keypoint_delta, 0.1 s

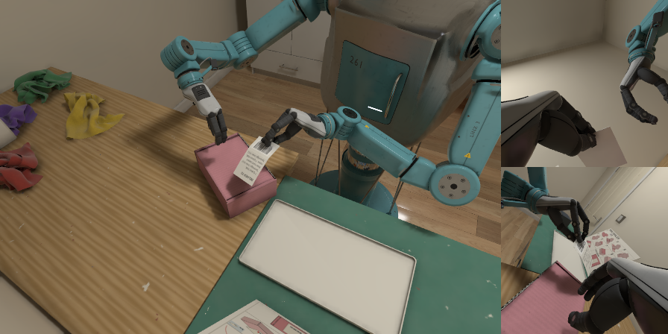R -120 511 569, 10 98 -18, 47 -21 -86, 30, tips 15 25 124, 21 69 125, 4 70 126. L 12 475 499, -83 34 -43, 30 94 16, 0, tips 15 -40 124, 21 -49 125, 4 -53 124. Base. Camera 664, -5 75 66, 100 6 0

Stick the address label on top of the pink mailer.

R501500499497501505501499497t500500500i500500500m500500500 L501500499501504502498495501t503490497i500503498m501504498 B505499450
